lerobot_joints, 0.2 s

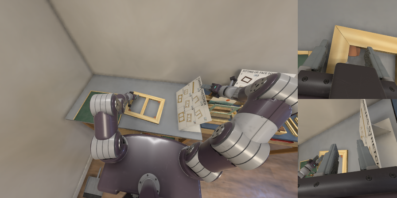R joints 35 16 31 95 -98 -46 -90, 525 -316 347, 69 39 -62, 4 -87 -50, 40. L joints 13 55 85 2 107 15 -123, 604 258 33, 69 -9 -72, -14 -99 -1, 79. Torso joints 878. Base. Camera 13 10 882, 55 9 -83, 15 -99 0
{"right_j1.pos": 34.5, "right_j2.pos": 15.8, "right_j3.pos": 30.7, "right_j4.pos": 95.5, "right_j5.pos": -98.5, "right_j6.pos": -45.7, "right_j7.pos": -90.2, "right_grip.pos": 42, "left_j1.pos": 13.0, "left_j2.pos": 55.4, "left_j3.pos": 84.6, "left_j4.pos": 2.3, "left_j5.pos": 107.1, "left_j6.pos": 14.7, "left_j7.pos": -123.2, "left_grip.pos": 84, "t1.pos": 878.3, "forward.pos": 0.0, "left.pos": 0.0, "turn_left.pos": 0.0}

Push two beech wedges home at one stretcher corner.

{"right_j1.pos": 34.5, "right_j2.pos": 15.8, "right_j3.pos": 30.8, "right_j4.pos": 95.5, "right_j5.pos": -98.5, "right_j6.pos": -45.7, "right_j7.pos": -90.3, "right_grip.pos": 42, "left_j1.pos": 13.0, "left_j2.pos": 58.1, "left_j3.pos": 81.6, "left_j4.pos": 3.6, "left_j5.pos": 112.5, "left_j6.pos": 15.4, "left_j7.pos": -128.7, "left_grip.pos": 84, "t1.pos": 878.3, "forward.pos": 0.0, "left.pos": 0.0, "turn_left.pos": 0.0}
